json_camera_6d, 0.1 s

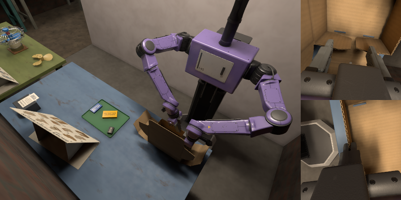R 178 187 1092, 31 78 55, -59 61 -54, 2. L 214 273 993, -3 66 75, 60 -59 54, 70. Base. Camera 1017, 2 -64 -77
{"right": {"position": [0.178, 0.187, 1.092], "rotation": [0.751, 0.156, -0.642, -0.586, 0.606, -0.538], "gripper": 0.002}, "left": {"position": [0.214, 0.273, 0.993], "rotation": [-0.797, -0.470, 0.380, 0.604, -0.590, 0.536], "gripper": 0.070}, "base": [0.000, 0.000, 0.000]}

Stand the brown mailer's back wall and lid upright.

{"right": {"position": [0.176, 0.194, 1.095], "rotation": [0.735, 0.176, -0.655, -0.607, 0.601, -0.519], "gripper": 0.025}, "left": {"position": [0.214, 0.277, 1.000], "rotation": [-0.796, -0.472, 0.379, 0.605, -0.603, 0.520], "gripper": 0.070}, "base": [0.000, 0.000, 0.000]}
